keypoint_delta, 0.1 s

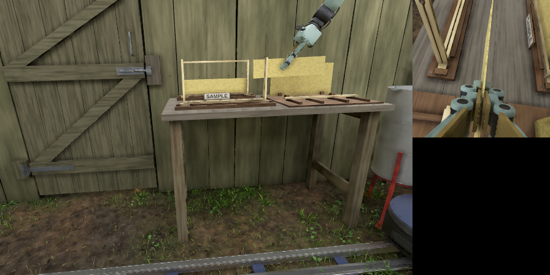R 453 2 1385, -62 79 -6, -9 0 100, 1. Base. Camera 1007, -1 30 96, 100 3 0

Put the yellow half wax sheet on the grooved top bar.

R451480478499499506500499497 B500500500
